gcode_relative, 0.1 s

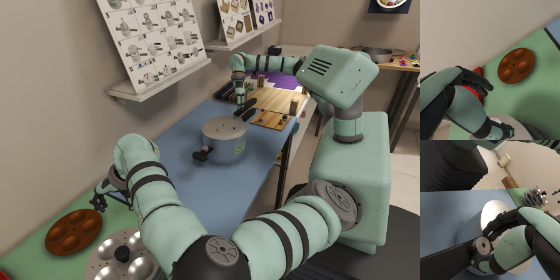R 519 -336 177, 0 1 -100, -40 92 0, 34, tips 14 16 104, 20 63 106, 6 63 106. L 542 383 218, 0 0 -100, -91 -41 0, 59, tips 12 -4 104, 18 -75 105, 3 -76 105. Base. Camera 113 611 685, 44 -70 -56, -87 -49 -5

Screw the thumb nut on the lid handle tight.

T1 G91 G1 X-0.5 Y0.2 Z3.0 A0.1 B-0.2 C11.8 S37.1
T2 G91 G1 X0.3 Y0.2 Z-0.2 A0.0 B0.0 C0.0 S59.3
